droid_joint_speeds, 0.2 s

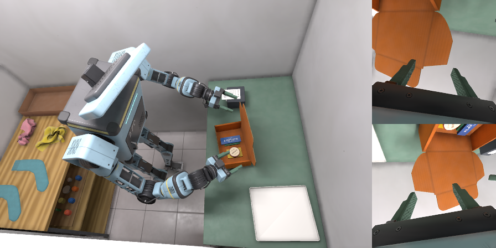R joints 42 12 -12 100 49 -61 -28, 608 -109 211, 66 65 -37, -70 71 -2, 79. L joints 32 30 -24 119 2 -52 33, 572 209 213, 95 -16 -28, 17 99 0, 79. Torso joints 483. Base. Camera 652 -474 1229, -26 45 -85, 96 20 -19

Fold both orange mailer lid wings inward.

[0.52, -0.13, -0.09, -1.00, 0.20, 0.26, -0.39, 0.28, 0.06, -0.07, -0.04, -0.20, -0.03, 0.12, -0.02, 0.28, 0.000, 0.000, 0.000, 0.00]
